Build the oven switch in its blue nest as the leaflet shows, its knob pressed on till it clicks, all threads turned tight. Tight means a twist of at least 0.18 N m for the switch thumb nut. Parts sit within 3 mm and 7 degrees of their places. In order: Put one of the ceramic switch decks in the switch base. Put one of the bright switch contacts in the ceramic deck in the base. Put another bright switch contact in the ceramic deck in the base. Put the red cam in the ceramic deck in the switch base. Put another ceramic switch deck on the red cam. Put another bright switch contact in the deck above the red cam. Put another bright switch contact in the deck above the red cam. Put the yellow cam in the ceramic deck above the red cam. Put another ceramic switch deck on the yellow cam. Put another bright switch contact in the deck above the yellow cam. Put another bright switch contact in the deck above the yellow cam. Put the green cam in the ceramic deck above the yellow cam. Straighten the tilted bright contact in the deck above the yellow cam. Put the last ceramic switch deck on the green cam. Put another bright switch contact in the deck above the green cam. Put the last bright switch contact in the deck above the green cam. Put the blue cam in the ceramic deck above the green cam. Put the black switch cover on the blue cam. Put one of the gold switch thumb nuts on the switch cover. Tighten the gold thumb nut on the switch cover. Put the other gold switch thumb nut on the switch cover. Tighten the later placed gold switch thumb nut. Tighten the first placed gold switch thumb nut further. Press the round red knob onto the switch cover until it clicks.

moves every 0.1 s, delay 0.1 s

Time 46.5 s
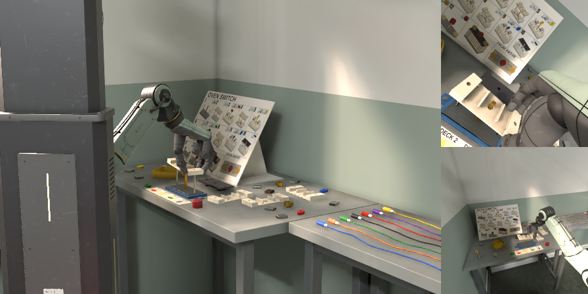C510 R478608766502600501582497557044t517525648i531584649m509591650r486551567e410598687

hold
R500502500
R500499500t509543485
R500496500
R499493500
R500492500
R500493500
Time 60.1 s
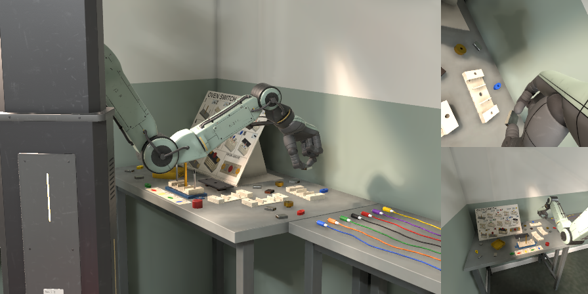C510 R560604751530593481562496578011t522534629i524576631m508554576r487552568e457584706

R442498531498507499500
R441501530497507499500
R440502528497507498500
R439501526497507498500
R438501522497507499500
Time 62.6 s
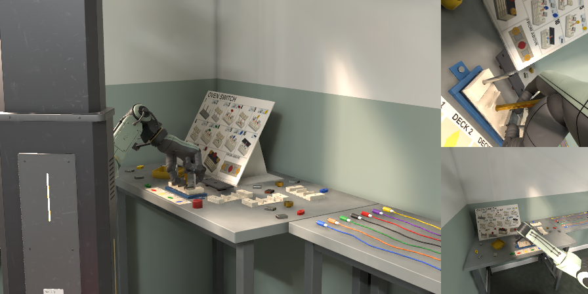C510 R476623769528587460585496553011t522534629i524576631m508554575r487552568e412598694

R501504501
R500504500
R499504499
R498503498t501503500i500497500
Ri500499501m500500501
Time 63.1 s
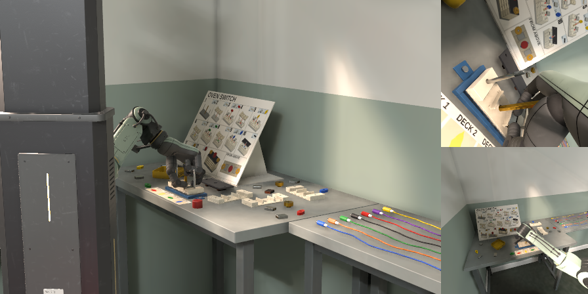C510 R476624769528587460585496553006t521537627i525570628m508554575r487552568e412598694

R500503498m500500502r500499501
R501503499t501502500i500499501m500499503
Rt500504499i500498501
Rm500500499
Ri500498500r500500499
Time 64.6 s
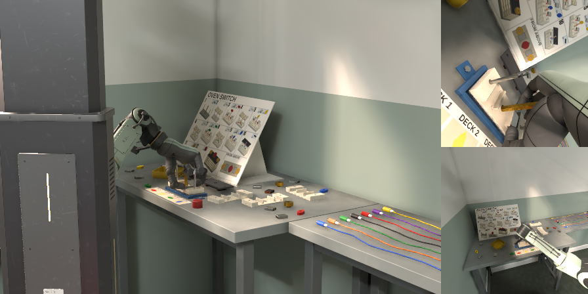C510 R476625769529587460584496553020t522530629i522586631m508552589r487548580e411598693

R500480498501495501500r499501502
R500461500501489501500
R499448505502481502500
R498444514503475503500r500500498
R498456528502472502500
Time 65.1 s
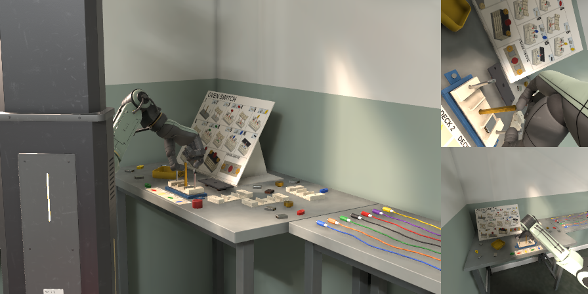C510 R476607771535588469571497570021t522528629i522584631m508552589r486549582e412598694

R496472541502471502500r501499498
R490487546501471503500
R483496545501472503500
R476500541502472503500
R471500538502471504500
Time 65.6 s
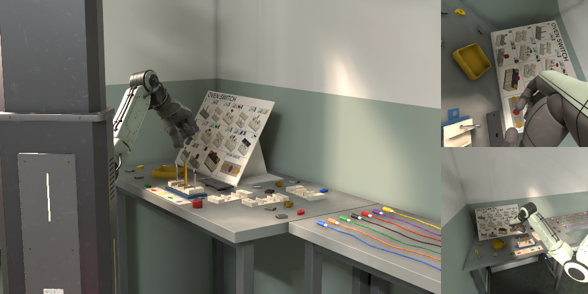C510 R470596794542590492525497597021t522528629i522584631m508552589r487548580e417596705

R466501535501471504500
R464501534500471504500
R462503532500471504500
R461504531500471504500
R460510530499471504500
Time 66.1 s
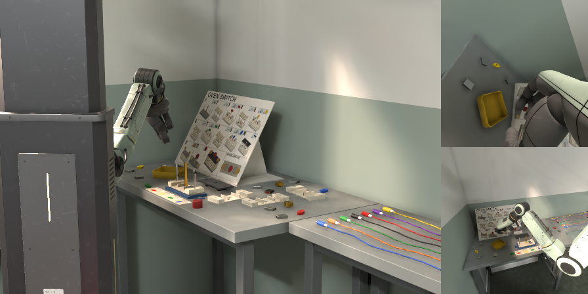C510 R451597813535593514470497595021t522528629i522584631m508552589r487548580e419594713

R461518529498471504500
R465533527498471504500
R471545522498472504500
R483547513498477504500
R493541505499483503500
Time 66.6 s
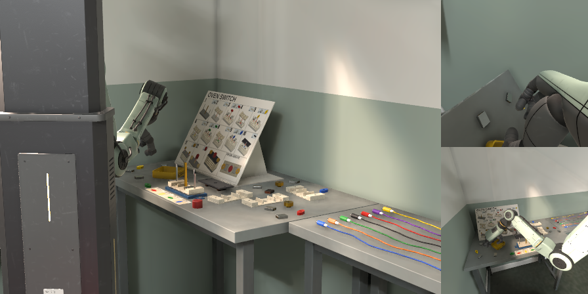C510 R432612827519595525426498567021t522528629i522584631m508552589r487548580e421591721

R498525501500491502500
R499509500
hold
hold
hold
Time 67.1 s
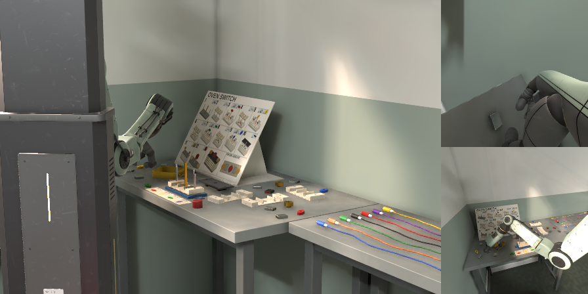C510 R430621828514595526419496558021t522528629i522584631m508552589r487548580e422591722

R501502500495509503500t500502500i500498500
R503502499491518507500t500501500
R503502499491522509500t501503499i501497499m500500498r500500498
R503503499492522510500t500502500i500498500m500500501r499500500
R504503499493522511500t500501500i500498500m499500500r499500500
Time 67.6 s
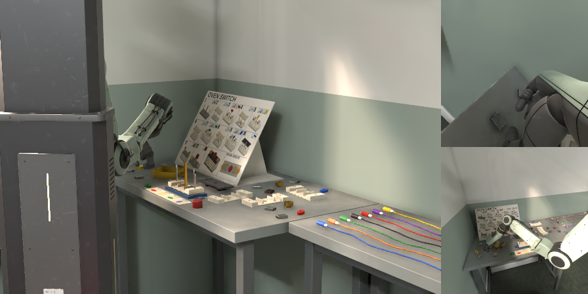C510 R431622827509599512437496578018t522530628i523582630m508552588r487548579e422591723

R505502499494520510500i500499500m500500501r500500501
R503501499496513506500
Rt500501500
hold
Ri500501500
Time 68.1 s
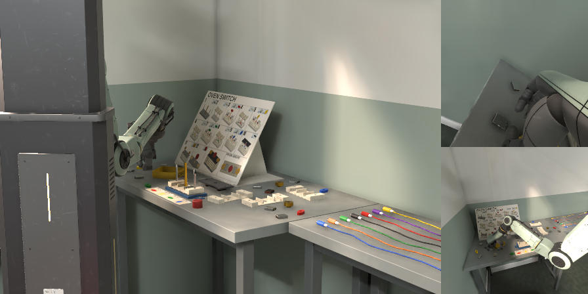C510 R432623827499600503458497591016t522531629i523581630m508552589r487548580e422591722

R499501500
R497505499
R494510497
R493512496
R493512497
R496512498
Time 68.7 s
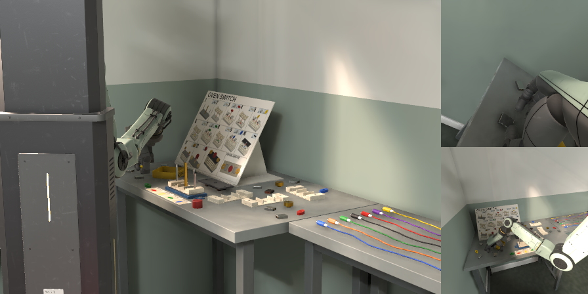C510 R430626826499600503458497591016t522532629i523581630m508552589r487548580e421592720

R499512499
R500508500
R500504500
hold
hold
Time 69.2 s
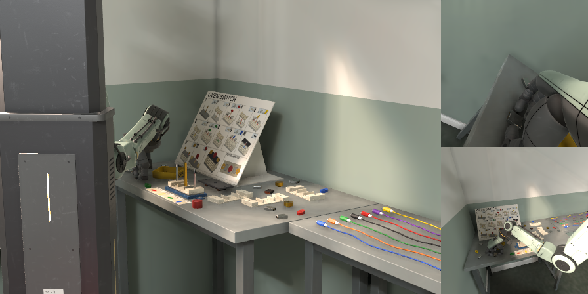C510 R429631825499600503458497591016t522532628i523581630m508552589r487548580e420592718

Rt500501500i500499500
Rt500505500i500495500
hold
Ri500495500
Ri500496501
Ri500496501
Rt500502500i501495500
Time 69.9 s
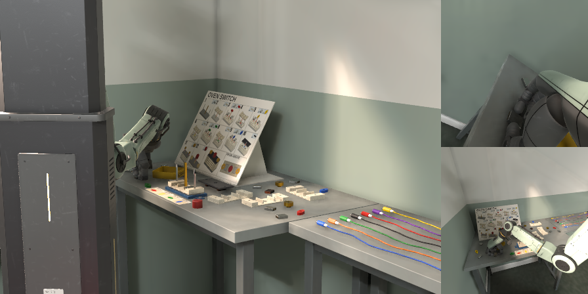C510 R429631825499600503458497591008t522537628i524576630m508552589r487548580e420593718

Rt500500501i500498500
Rt500500499i500499499m500500499r500500499
Rt500502498i500497498m500500496r500500497
Rr500500496
Rt501504499i501496499m500500496r500500496
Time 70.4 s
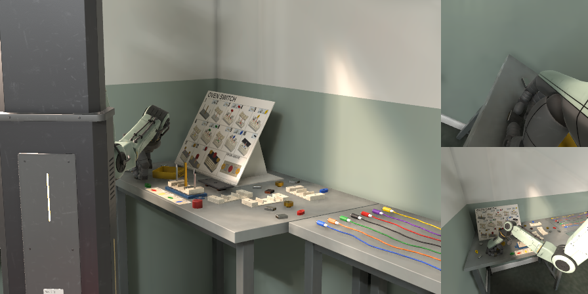C510 R429631825499600503458497591007t522537628i524573630m508552588r487548579e420593718

Rm500500496r500500496
Rm500500496r500500497
R500501500m500500496r500500497
Rt500502499i500497499m500500498
Rt500501500i500499500m500500501r500500501
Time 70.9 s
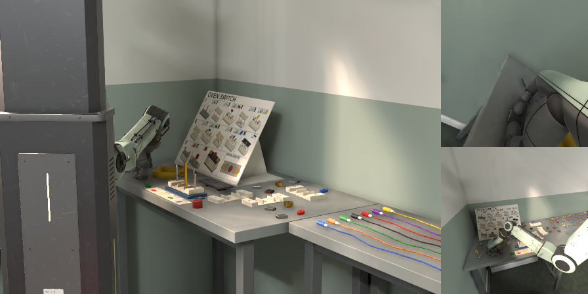C510 R429631825499600503458497591006t522538628i524573630m508552581r487548573e420593718

Rt500499500i500501500m500500502
Rm500500502
Rt500499500i500501500
Rt500498500i500502500
Rt500496500i500504500
hold
Rt500497501i499503501
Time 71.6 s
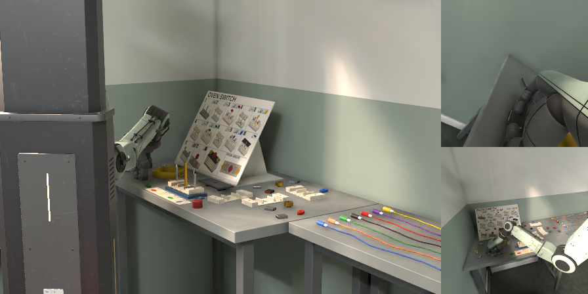C510 R429631825499600503458497591011t522534627i524576629m508552583r487548574e420593718

R500501500t500498501i499502501
R500502500
hold
Rt500499501i499500501m500500507r500500506
Rt500503501i500497501
Ri500496501
Rt500504501
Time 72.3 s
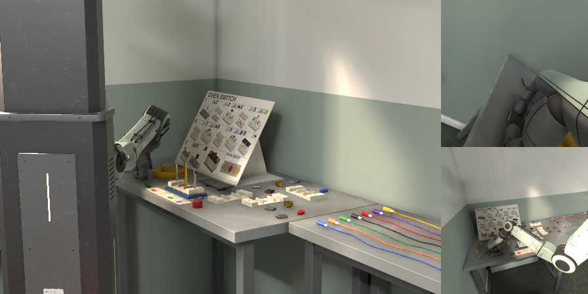C510 R429631825499600503458497591011t522534628i524576630m508552589r487548579e420592718

Rt500504501i500496501
Ri501496501
Rt500499500i500499500
Rt500501498i500498498m500500498r500500499
Rt500503498i500497498m500499496r500500496
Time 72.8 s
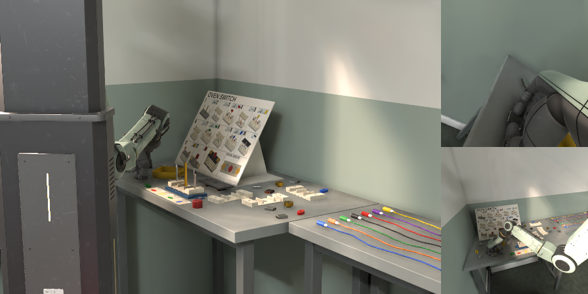C510 R429631825499600503458497591007t522536628i524573630m508552589r487548579e420592719

hold
Rm500500496r500500496
Rt501503499i501496499m500500496r500500497
Rm500500496r500500497
R500502500m500500496r500501497
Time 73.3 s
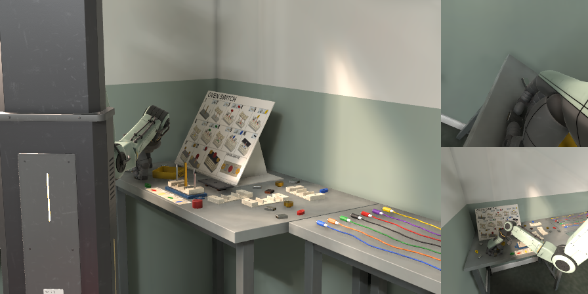C510 R429631825499600503458497591006t522537628i524573630m508552583r487548574e420593718

R500499500
R500495500m500500496r500501497
R500491500500501500500
R499490500500504500500m500501498r500501497
R497494500500513500500
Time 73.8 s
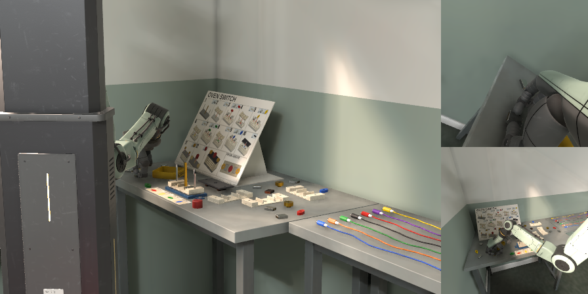C510 R429629825499600503459497591006t523537628i524572630m508552577r487550569e420592719

R494498500500523500500m500502499r500502499
R493500500500527500500
R494500501501528500500
R495500501501528500500
R495499500500528500500
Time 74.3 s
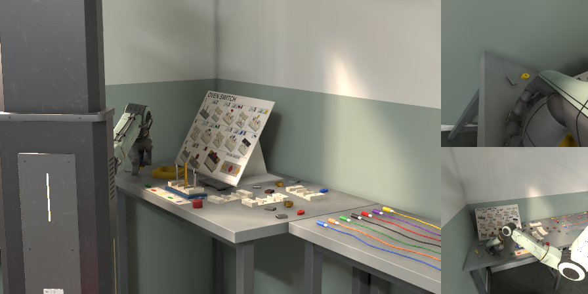C510 R426628825500600503503497600007t523537628i524572630m508554576r487552568e415595712

R495500500500528500500
R495500501500528499500
R494500501500528499500
R494500501500527500500
R495502500500523500500
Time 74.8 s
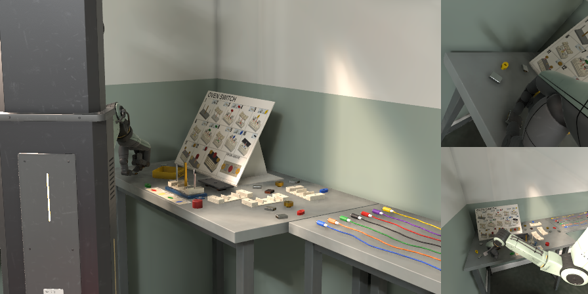C510 R424628825502600503553496584007t523537628i524572630m508554576r487552568e410595712

R496505500500518500500
R498505500499510500500
R499504500
R500504500
R500504500
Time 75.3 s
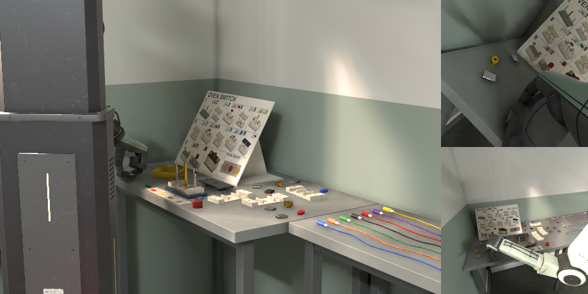C510 R422630825502600502571497571007t523537628i524572630m508554576r487552568e408594716

hold
hold
hold
Rt500501500i500498499
Rt501500500i500499500
Rt500499500i500501500
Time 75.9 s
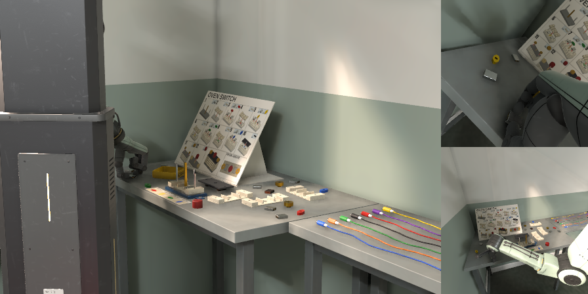C510 R422631825502600502570497571007t523537628i524573630m508554576r487552568e408594716

hold
Rt500499500i500501500
Rt500498500i500501500
Rt500494500i500506499m500500501r500500501
Ri499507500m500499506r500498505
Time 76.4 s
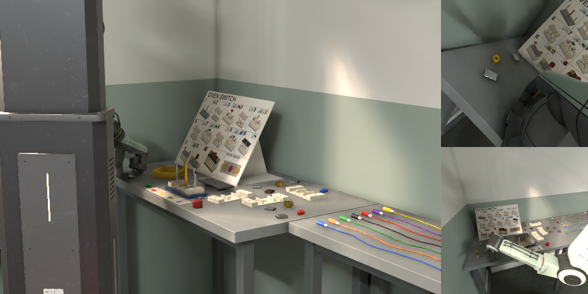C510 R422631825502600502570497571011t523535628i524575631m508554576r487552568e408594716

Rt499498500m500498509r500497508
Rm500498509r500497508
R500496500500497499500t499498500i499504500m499500507r500499506
R501489501499491498500
R501488502498483498500r500500502
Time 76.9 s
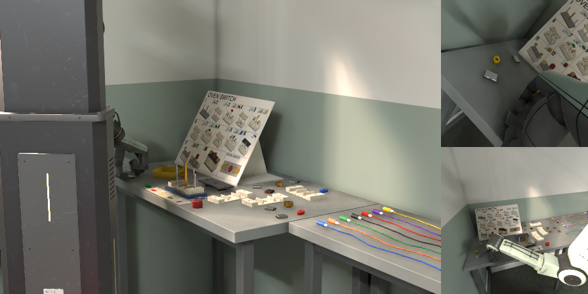C510 R422629825503600502568496573019t522530628i523583631m508552588r487548578e408594716

R501492503497477497500m500500501
R501495503498474496500
R501496503498474495500
R501496502499473495500
R501496502499473495500
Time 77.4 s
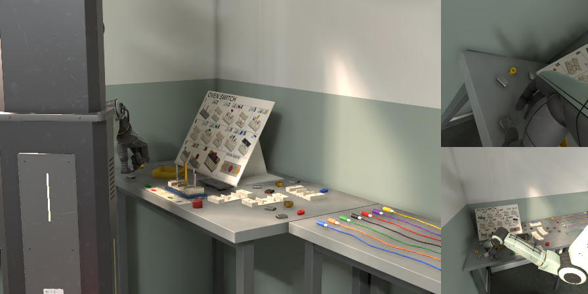C510 R423625827511599500529497596021t522528628i522584630m508552589r487548579e410594714

R501497502499473495500
R501496502500473495500
R501496501501473496500
R501497501501473496500
R501497501501474495500
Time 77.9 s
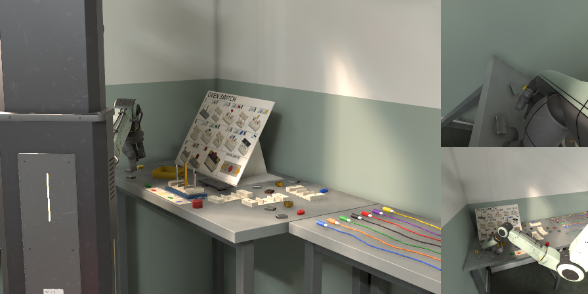C510 R424623828518598508477496597021t522528628i522584630m508552589r487548579e413594714

R502497501502474495500
R502496501502473496500
R502496501502473496500
R502497502502479497500
R501499501501490499500
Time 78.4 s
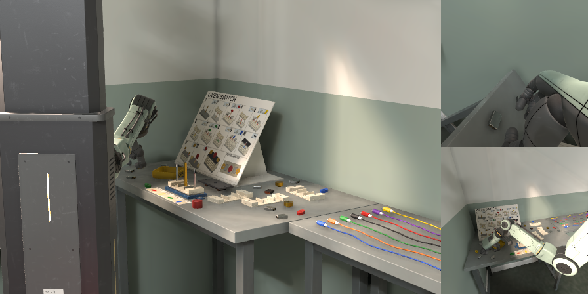C510 R425621829519596522433497574021t522528628i522584630m508552589r487548579e417593718

hold
hold
hold
R498505497500499500500
R496511495
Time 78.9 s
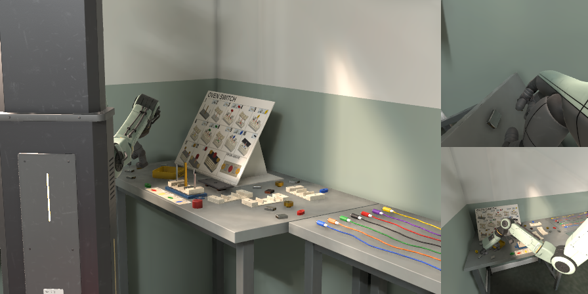C510 R425621830518596523429496570021t522528628i522584630m508552589r487548579e418592720

R494513494500498500500
R494513494500498500500
R496513496
R499512499
R500508500
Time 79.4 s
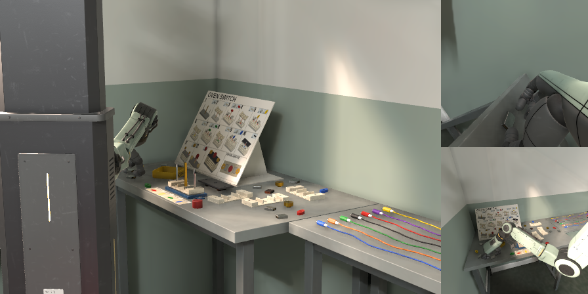C510 R422628827518596524427497569021t522528628i522584630m508552589r487548579e417594716

R500504500
hold
hold
Rt500501500i500498500
Rt500505500i500495500
hold
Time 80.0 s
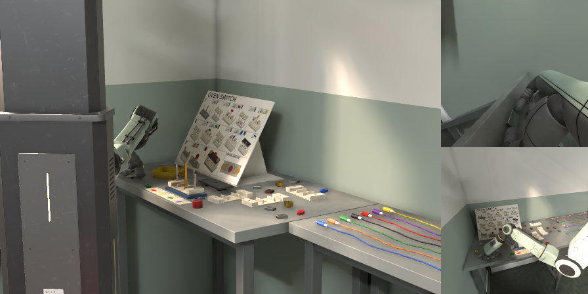C510 R422630827518596524427496569020t522529628i523583630m508552589r487548579e417594715

Ri500495500
Ri500495500
Rt500501500i500495500
Rt500502500i501495500
Ri500499500
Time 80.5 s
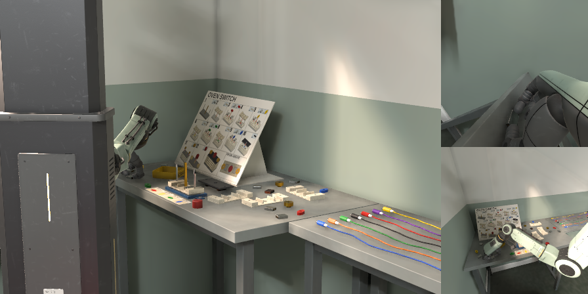C510 R422630827518596524427496569011t522534628i523576631m508552589r487548579e417594715

Rt501501500i501498499
Rt501503499i501496498m500500497r500500497
Rm500500496r500500496
Rt500504498i500494497m500500496
Rm500500496r500500497
Rm500500496r500500497
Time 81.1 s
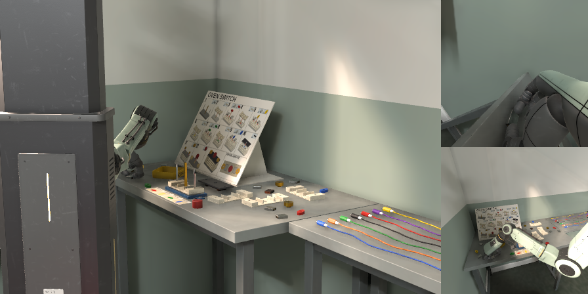C510 R422630827518596524427496569011t522534629i523576631m508552585r487548576e417594715

Rm500500496r500500497
R500500500m500500496r500501497
R500497500m501500496r500501497
R500493500
R500490500i501494498m500501497r500501497
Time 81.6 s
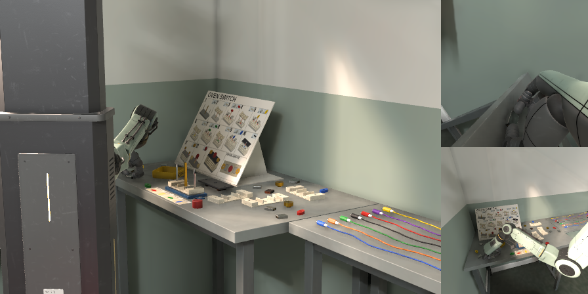C510 R422629827518596523427497569011t522534629i523576631m508552578r487549571e417594715

R500487500
R500480500500504499500
R500471500500508499500r499502499
R500456498501514499500
R502444495501519499500
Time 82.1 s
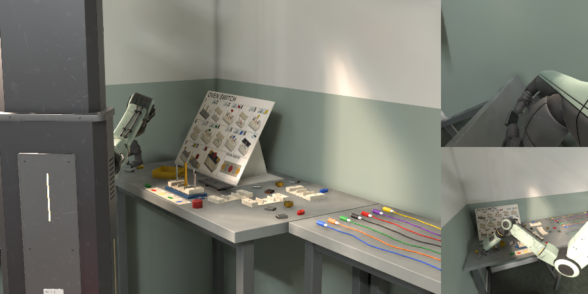C510 R422617827521595522433497575011t522535629i523576631m508553576r486551568e417593716

R504439490501522499500
R506439485501524498500
R511445476500526498500
R516453467500528498500
R522470456499528497500
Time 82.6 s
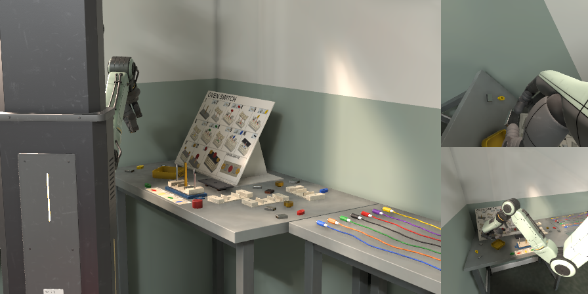C510 R427586817531594513472496596011t522535629i523576631m508553576r486552567e414592721

R526486449499528497500
R531495448499529497500
R536499451498529497500
R545501459497528497500
R551504468497528497500
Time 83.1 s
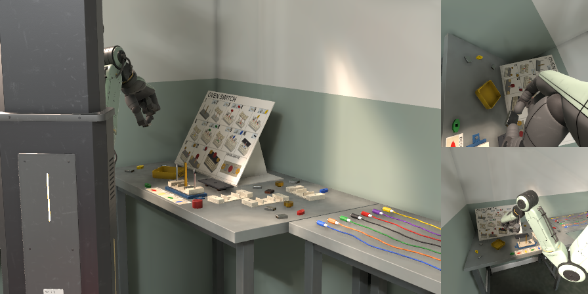C510 R444579790537593495525496597011t522535629i523576631m508553576r486552567e413594714

R550520481497528498500
R543538492497527497500
R530553498497526497500
R517560500498524497500
R509560500498521497500
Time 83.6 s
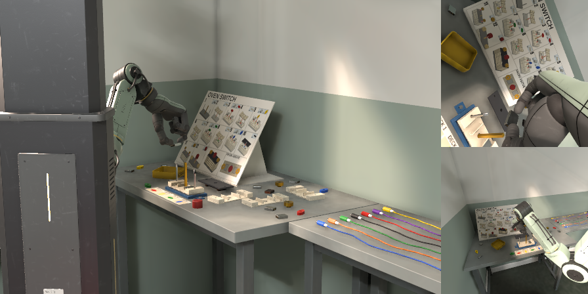C510 R465597783531591473569498572011t522535629i523576631m508553576r486552567e415596708

R505555500499517498500
R502544500499512499500
R501531500500507499500
R500516500
R500505500500500500500
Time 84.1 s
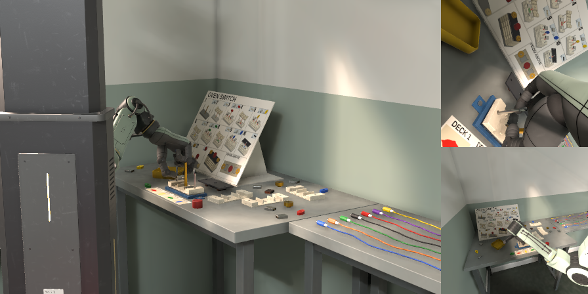C510 R467620783525590465584497554011t522535629i523576631m508553576r486552567e413596704

Rt500503499i501495498m500500501
Rt500502499i501496498m500500503r501499502
Rm500500504r501498504
R501503499500501499500m500500504
R501505498r500499503
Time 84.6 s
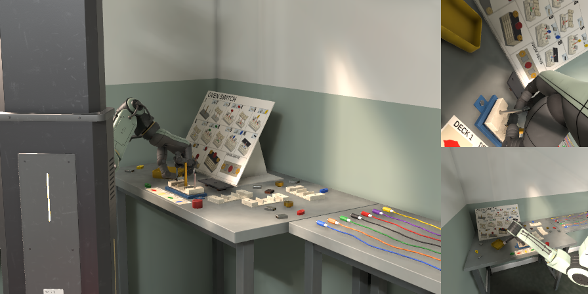C510 R467620783525590465584497554011t522534629i524576631m508553579r487550570e413596704

R500505498
R500504500
R500504501
R499504502
R500504502m500499501
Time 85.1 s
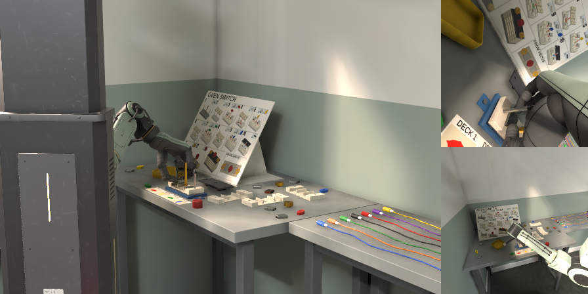C510 R468623782526590465585497553011t522534629i524576631m508553581r487550572e413597703

R501504501
R500504500
R499503499
R498502499
R498502499
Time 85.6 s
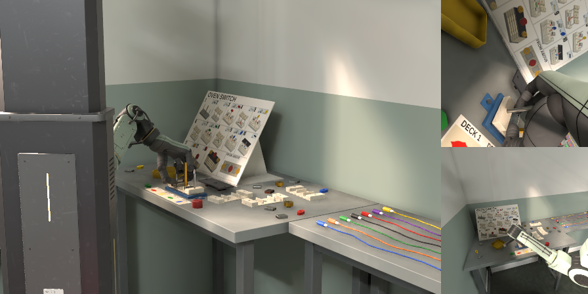C510 R467625782526590465585497553010t522535629i524576631m508552582r487550572e413597703

hold
R501502500499500500500
Ri501495498m500500499
Rt501503499m500501498r500500499
Rt501503498i501494498r500501498
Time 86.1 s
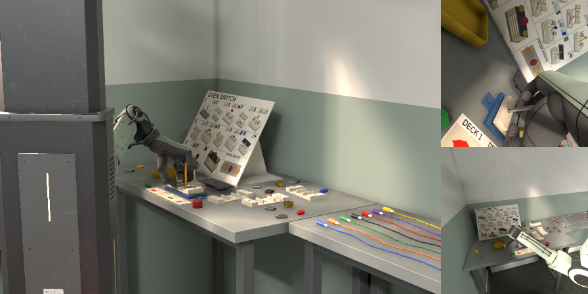C510 R467625782526590464585497553011t522535629i524576631m508553581r487550572e413597702

Rt501504498m500501497r500501497
Rt500503498i500495498m500500498
Rt500501499i500498499m500499500r500499501
Rt500499500i500501500m500500502r500499502
Rm500500502
Rt500498500i500501500
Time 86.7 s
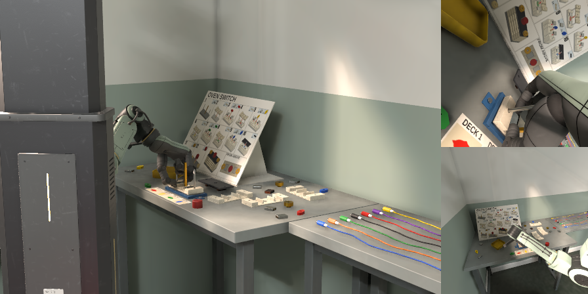C510 R467625782526590464585497553011t522535629i524576631m508553579r487550571e413597702

Ri500502500
Rt500496500i500504500
Rt500494501i500504500
hold
Rt501497500
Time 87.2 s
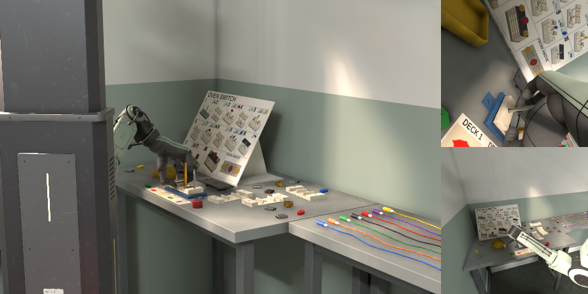C510 R467626782526590464585497553019t522529629i524581631m508553580r487550572e413597702

R500496500t501502499i500498499m500499509r500499508
R501480499501502500500i499499499
R503462497502504501500t500503499i500497498m500500505r500499505
R509451489503508502500t500504499i500495498m500500497r500500497
R517448478504511502500t500504499
